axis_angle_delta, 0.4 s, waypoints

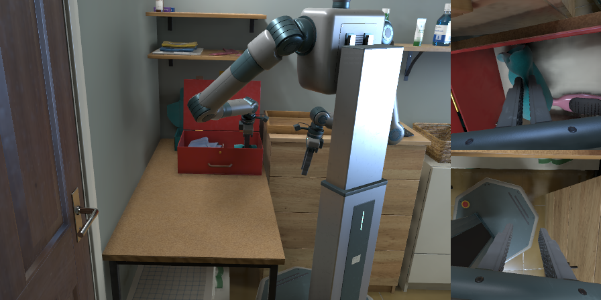R 171 -14 869, 14 8 -99, 76 -64 6, 44. L 534 56 878, 32 -21 -92, -78 49 -39, 10. Base. Camera -1041 1154 1548, 80 -49 -34, -52 -86 2

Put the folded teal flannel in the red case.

right position: 0.0 0.0 0.0
left position: -2.8 1.7 -3.0; rotation: 0.54 0.84 0.00 12.3; gripper: 0.5
base: 0.0 0.0 0.0
